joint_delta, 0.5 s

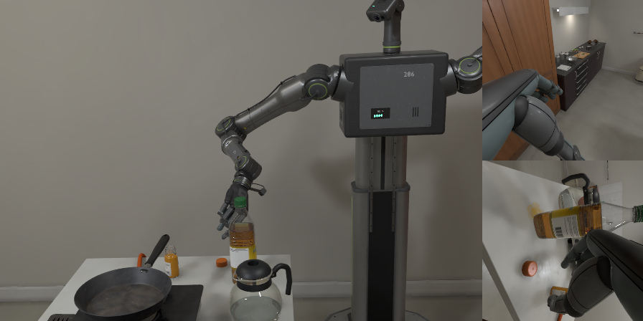R joints -29 58 124 5 -49 9, 386 -621 961, 19 -61 -77, 95 30 0, 35, tips 17 19 148, 18 92 149, 7 52 88, -12 48 79, -25 46 71. L joints 45 121 138 92 -81 114, 432 414 1534, 49 -23 -84, -62 -77 -15, 114, tips 18 13 147, 25 -124 148, 5 -124 149, -15 -125 145, -33 -123 122. Torso joints 888. Camera 1987 -413 1656, -96 -8 -27, -7 100 -6

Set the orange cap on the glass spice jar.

R542406459512517380499t500500500i500500500m501500500r499500500l501500499 L503498501500497501500
